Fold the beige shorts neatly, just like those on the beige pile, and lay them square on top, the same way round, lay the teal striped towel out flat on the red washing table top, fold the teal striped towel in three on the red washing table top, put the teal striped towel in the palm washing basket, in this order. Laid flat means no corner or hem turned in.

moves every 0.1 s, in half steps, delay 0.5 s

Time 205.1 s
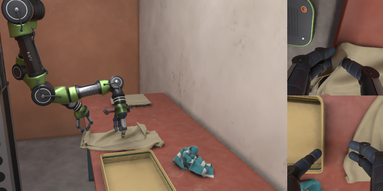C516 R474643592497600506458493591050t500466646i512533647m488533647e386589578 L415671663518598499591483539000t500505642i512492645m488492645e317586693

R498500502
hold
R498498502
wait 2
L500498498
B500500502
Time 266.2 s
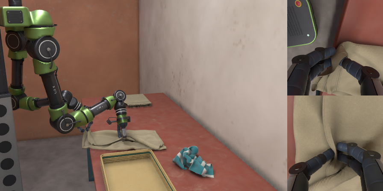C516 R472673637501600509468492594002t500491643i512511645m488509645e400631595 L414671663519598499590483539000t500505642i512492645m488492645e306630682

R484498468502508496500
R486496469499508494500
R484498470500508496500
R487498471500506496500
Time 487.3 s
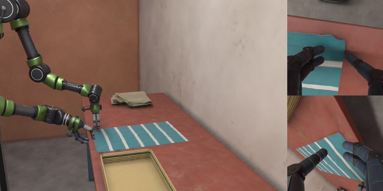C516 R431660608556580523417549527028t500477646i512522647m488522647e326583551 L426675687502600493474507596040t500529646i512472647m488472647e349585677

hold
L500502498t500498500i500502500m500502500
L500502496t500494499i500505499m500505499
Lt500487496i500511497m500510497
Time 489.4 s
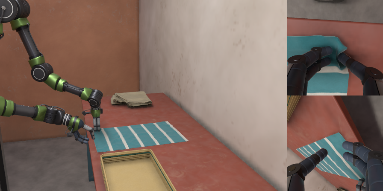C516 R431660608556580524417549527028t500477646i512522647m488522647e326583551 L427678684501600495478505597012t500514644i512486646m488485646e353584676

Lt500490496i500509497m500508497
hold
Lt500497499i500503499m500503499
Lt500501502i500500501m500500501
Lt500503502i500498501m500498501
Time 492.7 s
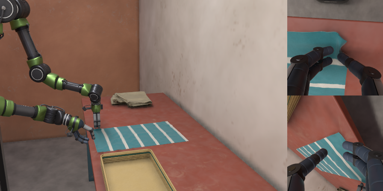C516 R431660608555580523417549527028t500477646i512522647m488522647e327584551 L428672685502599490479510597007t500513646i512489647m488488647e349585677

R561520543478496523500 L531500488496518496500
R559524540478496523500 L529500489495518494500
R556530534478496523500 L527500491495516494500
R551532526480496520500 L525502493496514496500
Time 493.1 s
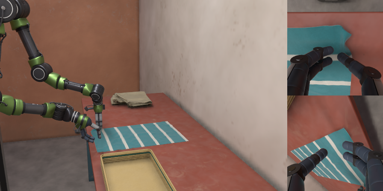C516 R441661615548586517413544520028t500477646i512522647m488522647e336587560 L433672683503599487486513598007t500513646i512489647m488488647e353584677

R542532519484496518500 L522510496
R536534514487496513500 L518516496
R527536509 L512520497
R519534506 L508520497500500498500
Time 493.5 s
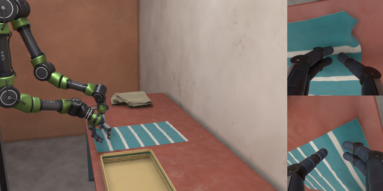C516 R450665621536593507407535514028t500477646i512522647m488522647e347589569 L438672682504599485495515599007t500513646i512489647m488488647e356583677

R508526503 L504516498
R502516502 L500512498
hold
R498502498
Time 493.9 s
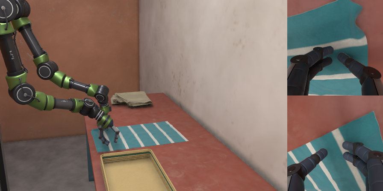C516 R458672625526596499404527508028t500477646i512522647m488522647e361588579 L442674681504598483500517599007t500513646i512489647m488488647e360582677

Lt500501500
hold
Ri500501500
hold
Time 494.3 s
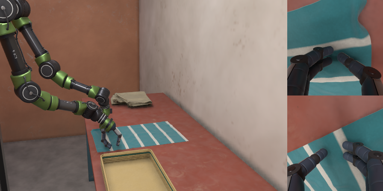C516 R460676625526597498404526508028t500477646i512522647m488522647e366587582 L443677680505598483500517599007t500512645i512489647m488488647e363580676

Lt500502501
hold
R494500499i500501500 L492500499
R490500497 L488502497
R483500496 L481502496t500502501
R479498494m500501500 L477502495
R477498495 L473502493
R475498493 L471502493
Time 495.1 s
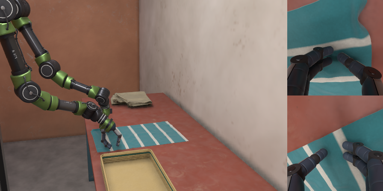C516 R460676625526597498404526508028t500477646i512522647m488522647e366587583 L443677680505598483500517599007t500513645i512489647m488488647e363580676

R473500493 L469502493
R471500493 L467502492t500502501
R469500493 L467502492
R469500491 L465502492
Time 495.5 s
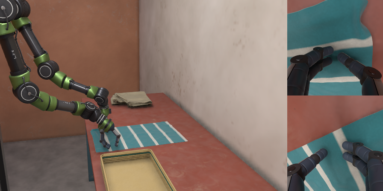C516 R457676624526597498404526508027t500477646i512522646m488521647e363588581 L441677680505598483501517599007t500513645i512489647m488488647e359582676

R469498491 L465502492
R469498491 L463502492
R469498491 L465502492
R469500491 L465502492
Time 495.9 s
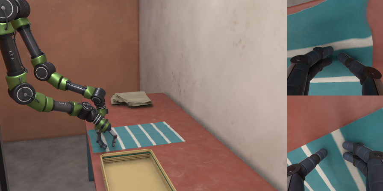C516 R453676623526597498404526508028t500477646i512522646m488522647e360588579 L437677679505598483501517599008t500513646i512489647m488488647e355583676

R471500493 L467502494
R473500493 L469502493
R475500495 L473502493
R477500495 L475502495
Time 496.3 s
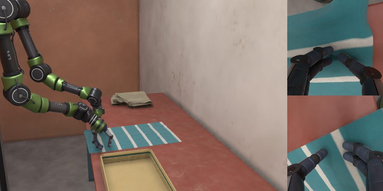C516 R448676622526597498404526508028t500477646i512522647m488522646e356589576 L431677677505598483501517599008t500513646i512489647m488488647e349585676

R479500494 L477502495
R483500496 L479502496
hold
R494500499
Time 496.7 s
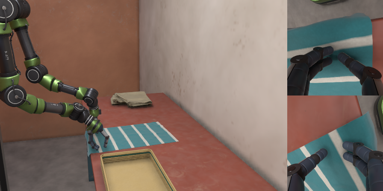C516 R442676620526596498404526508028t500477646i512522646m488522646e352589572 L425677676505598483501517599008t500513646i512489647m488488647e342587676

Lt500501500
hold
hold
hold
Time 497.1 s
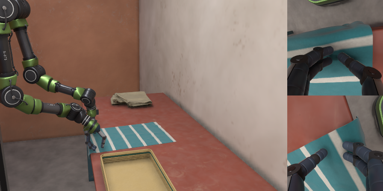C516 R439676620526597498404526508028t500477646i512522646m488522646e350589570 L422677675505598483501517599008t500513646i512489647m488488647e339588676

hold
hold
hold
hold
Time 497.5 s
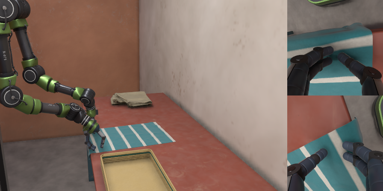C516 R439676620526597498404526508028t500477646i512522646m488522646e350589570 L422677675505598483501517599008t500513645i512489647m488488647e339588676

L492490501
L486482502
L482482502503498492500
Ri500501501m500501501 L480488502504498485500t500499500
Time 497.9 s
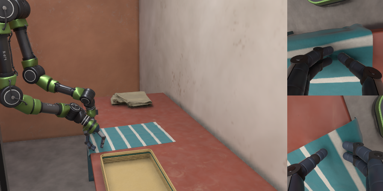C516 R439676620526597498404526508028t500477646i512522646m488522646e350589570 L422677675505598483501517599008t500513645i512489647m488488647e339588676

L476494501507496477500
L474496501507494475500
L472498501507494473500
L474498501507494471500
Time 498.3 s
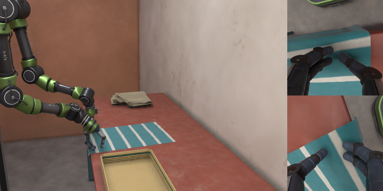C516 R439677620526597498404526508028t500477646i512522646m488522646e350589570 L420675675506598483500517599008t500514646i512489647m488488647e336588677

L474498501509494471500
L474500499509494473500
L476500499507496475500
L478500498505496477500
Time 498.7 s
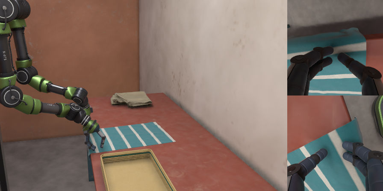C516 R438676620526597498404526508028t500477646i512521647m488522647e350589570 L417674675518598488500513599008t500513646i512489647m488488647e328589678

Ri500502500m500502500 L480500498506496479500
L484500498504496483500
L490500499503498490500
hold
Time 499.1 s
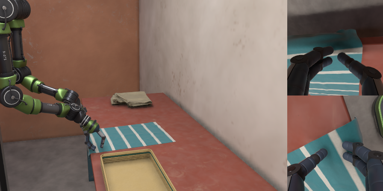C516 R439676620526597498404526508028t500477646i512521647m488522647e350589570 L413674676535593494498508600007t500513646i512489647m488488647e317589680

hold
hold
L497502506500504496500t500502500i500497500m500498500
L496504515499508494500t500504500i500496500m500496500
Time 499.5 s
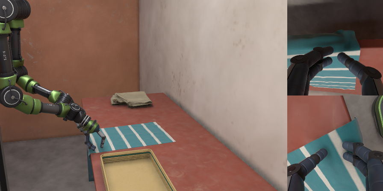C516 R439676620526597498404526508028t500477646i512522646m488522647e350589570 L410674676547588498496505600007t500513646i512489647m488488647e310588683

L494506521497512492500
L493504525497514490500t500503500i500497500m500497500
L491504525497516488500t500502500i500497500m500498500
R500498500 L491504525498516486500t500503500i500496500m500497500
R501492506 L493500525498518484500i500497500
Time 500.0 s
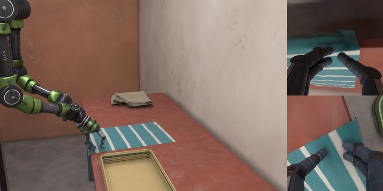C516 R439676620526597498404526508028t500477646i512522646m488522647e350589570 L410675676548588497497505600009t500514646i512487647m488487647e308588683

R504484514 L497496525498520482500t500503500i500497500m500496500
R506480521i500500501m500501500 L504488522496522478500
R507482527i500499500m500499500 L510482521498522478500t500503500i500497500m500496500
R510488535 L519476522499522476500
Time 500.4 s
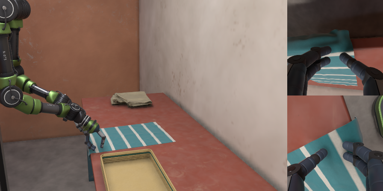C516 R439676620526597498404526508028t500477646i512522646m488522646e350589570 L409676681552585491507507600016t500517646i512484647m488484647e303587682

R511494543 L521476522499524476500t500504500i500497500m500497500
R512498549 L515482522499524476500
R510498555 L505492524500522480500t500503500i500497500m500497500
R508498553 L494502519500520484500t500502500i500497500
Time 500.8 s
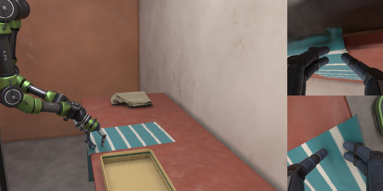C516 R439675622526597498404526508029t500477646i512523647m488523647e350589571 L409675684559579483518507598022t500520646i512481647m488481647e299586679

R508498549 L490504519500518486500
R508498549 L481508514499518488500t500502500i500497500m500498500
R508498551 L473512513497518488500
R508498553 L467516510495518489500t500503500i500497500m500497500
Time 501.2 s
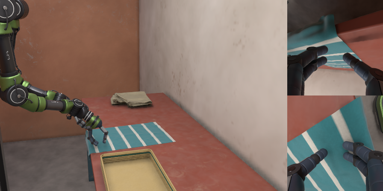C516 R442673630526596498404526508028t500477646i512522647m488522647e356589577 L413671689567569472535504594030t500524646i512478647m488477647e298585673

R508498551 L465516508495518489500
R507498547 L464514506495518489500
R507502542 L462514506493516489500
R506508534 L462514504493514489500
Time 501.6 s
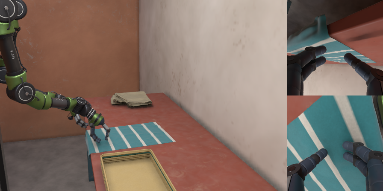C516 R443673640526596498404526508028t500477646i512522647m488522647e361588584 L411672691569563464546500589034t500526646i512475647m488475647e301586668

R503514526 L464514502491512489500
R502516518 L468512502491510489500
R501512510 L470510501491510489500
R500508502 L470506499491508491500
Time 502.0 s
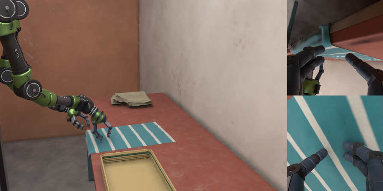C516 R445673649526596498404526508028t500477646i512522647m488522647e366586591 L405675693569557454556500583039t500529646i512472647m488472647e306586664

L474504499493506491500
R498500498 L478502498493504493500
R492500497
R487500495
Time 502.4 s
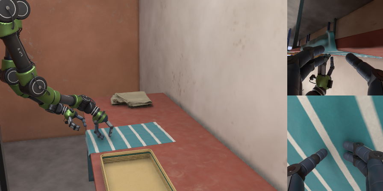C516 R446676654526596498404526508028t500477646i512522647m488522647e369584596 L399677693569549446562500579039t500529646i512472647m488472647e312587664

R481500494
R477498493
R473498491
R473500491i500501500
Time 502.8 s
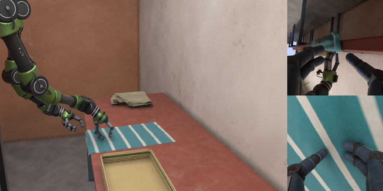C516 R446676654526597498404526508028t500477646i512522647m488522647e370584596 L394678693569542442564500577040t500529646i512472647m488472647e315588666

R473500491
R473500491
R473498493
R477500493
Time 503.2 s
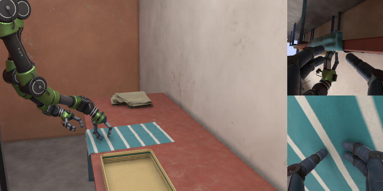C516 R443676653526597498404526508027t500477646i512521647m488521647e368585595 L394678694569542441565501576040t500529646i512472647m488472647e316588666

R481500494
R485500496
hold
hold
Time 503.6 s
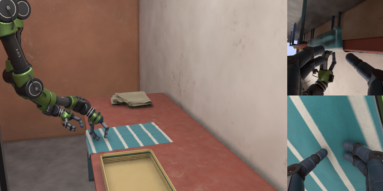C516 R438676652526597498404526508028t500477646i512522646m488521647e364586591 L394678694569542441565501576040t500529646i512472647m488472647e316588666

Rm500501500
R498498498
hold
hold
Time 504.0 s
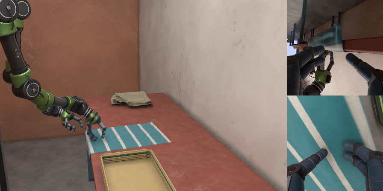C516 R435677651526596498404526508028t500477646i512522646m488521647e362587589 L394678693569542441564501576040t500529646i512472647m488472647e316588666

hold
hold
L498498496
hold
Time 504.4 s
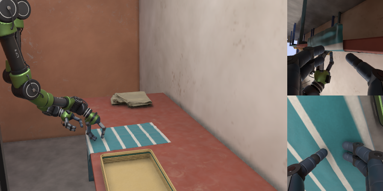C516 R435676651526597498404526508028t500477646i512522646m488521646e362587589 L394678694569542441564501576040t500529646i512472647m488472647e316588666

hold
hold
R498500498
hold
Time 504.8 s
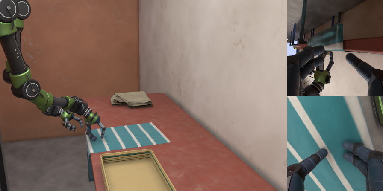C516 R435676651526597498404526508028t500477646i512522646m488522646e362587589 L394678694569542441565501576040t500529646i512472647m488472647e316588666

hold
hold
hold
hold
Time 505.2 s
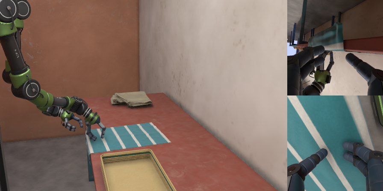C516 R435676651526597498404526508028t500477646i512522646m488522646e362587589 L394678693569542441564501576040t500529646i512472647m488472647e315588666

hold
hold
hold
hold
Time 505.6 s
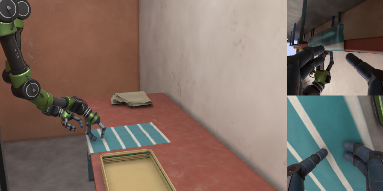C516 R435677651526597498404526508028t500477646i512522646m488522646e362587589 L394678693569542441564501576040t500529646i512472647m488472647e315588666

R498498498i500501501 L498500498
L498504498
Re495514494 L498512498e500512502
Re493526491 L498520500e500524500
R498498498e490538485 L498528500e498534498
Re490542485 L500534498e498538498
Re490546485 L500540498e500544498
Re490550485 L498544498e500546500
Re490552485 L498546498e500548500
Re492550487 L498544498e500548498
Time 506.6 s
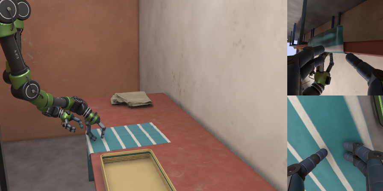C516 R434676651526597498404526508028t500477646i512521647m488522646e361590587 L394681693569542441565501576040t500529646i512472647m488472647e316591666

Re493546491 L500540498e500544498
R500500498i500502500e495540493 L498536498e500538500
Re498532496 L498530498e500530500
L498522498e500522500
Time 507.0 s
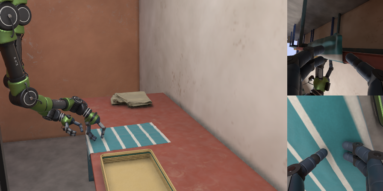C516 R434676651526597498404526508028t500477646i512522647m488522646e360597585 L394687693569542441565501576040t500529646i512472647m488472647e316597666

Ri500501500 Le500514500
hold
hold
hold
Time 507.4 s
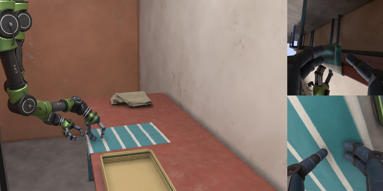C516 R435676651526597498404526508028t500477646i512522647m488522646e358606583 L394696693569542441565501576040t500529646i512472647m488472647e315606666

L506498499500500498500
R498502500 L512498499498500496500
L518498498495500493500
Ri500501500 L520498496493500491500
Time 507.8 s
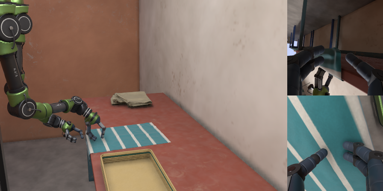C516 R435676651526597498404526508028t500477646i512522647m488522646e358608582 L394698693569542441565501576040t500529646i512472647m488472647e315608666

R498502498 L523498493493500491500
R500504498 L525496491491500491500
L525496487491500489500
L524496485490500487500
L522496479493500489500
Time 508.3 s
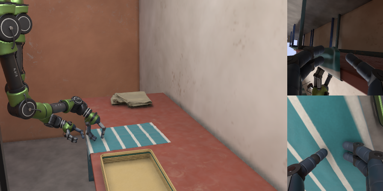C516 R435677651526597498404526508028t500477646i512522646m488522646e358608582 L397698693570539440565500576040t500529646i512472647m488472647e317608669

Rm500501501 L522496477495500493500
Ri500502501 L519498470
R498502498 L517498468
Rm500502501 L514498464
